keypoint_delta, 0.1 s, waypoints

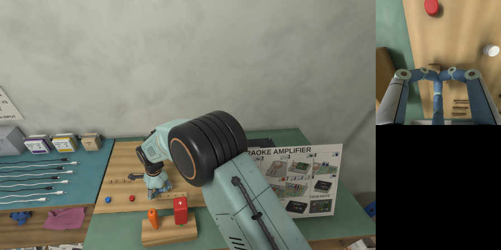R -124 719 398, 1 100 -1, 44 0 90, 2, tips 0 -10 132, 8 4 132, -8 4 132. Base. Camera 762, 0 66 75, 100 0 0

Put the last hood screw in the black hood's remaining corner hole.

R500499500510499502493499498t500504497i498498498m503498498 B500500500
